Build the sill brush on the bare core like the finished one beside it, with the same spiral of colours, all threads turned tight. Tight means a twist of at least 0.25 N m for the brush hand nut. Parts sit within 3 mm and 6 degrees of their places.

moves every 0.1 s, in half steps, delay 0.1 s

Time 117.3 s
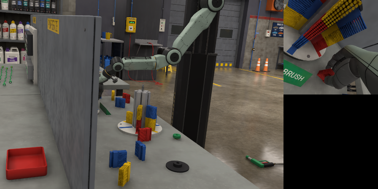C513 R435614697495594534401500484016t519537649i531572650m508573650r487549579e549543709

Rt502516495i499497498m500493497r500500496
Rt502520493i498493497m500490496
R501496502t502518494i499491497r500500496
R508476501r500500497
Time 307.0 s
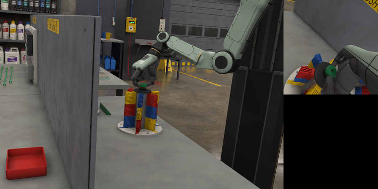C513 R506573606500600500412500453017t523531628i523582630m508552579r487550570e596532571

R503500500501572502500
R502500499501568502500
R502500499502564499500m500502499r500501499
R502500499502560499500
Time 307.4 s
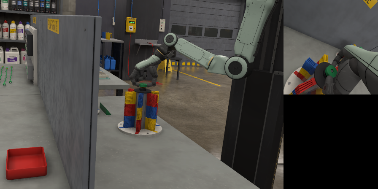C513 R507573606500600500400500508017t523531628i523581630m508553577r487551568e607535561

R502502499501558502500
R502500499501554502500t500506498i501494498
R500500500500542500500t500502499i500498499
R500500500500530500500t500499500i500501500m500499500
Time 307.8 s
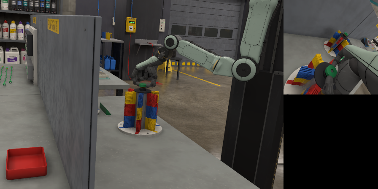C513 R507573606500600500415500553018t522531628i523582630m508554576r487551568e611536557

hold
R497500500502504499500t500499500
Rt500499500i500501500
Rt500497500i499503499
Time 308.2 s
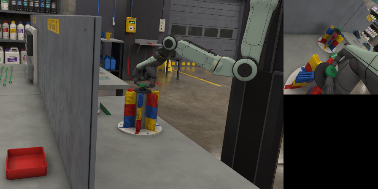C513 R507573606500600501421499561020t522529629i523583630m508554576r487551568e611536557

R500502500t500493502i499506500m500499504r500499504
Rt500493501m500499508r500499506
Rt500497499m500498509r500499506
R500500500499496498500m500500507r500499506
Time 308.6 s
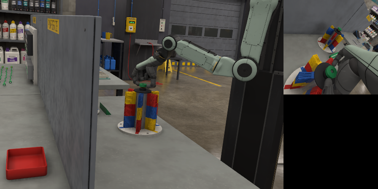C513 R507573606500600501421499561029t522522630i522589630m508552582r487550572e611536557

R500500500499482498500t500502499m500501506r500499506
R500500500500464500500t500501500r500499505
R500500500498452501500
R498500501498446501500
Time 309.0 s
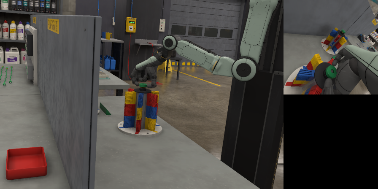C513 R507573606500600500413500549028t522523629i522589630m508553589r487549579e611536557

R498500501500442500500
R498498501500440500500
R498500501500438500500
R498500501500434500500
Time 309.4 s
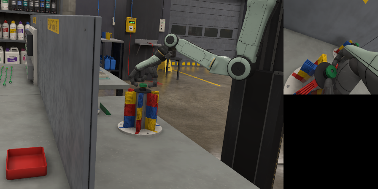C513 R507573606500600500400500502028t522523629i522589630m508553589r487549580e605535563

R497500500499428498500
R497500500499426498500i500498500
R498500501500440500500t500504500i501495500
R500498500500458500500t500508500i501492500
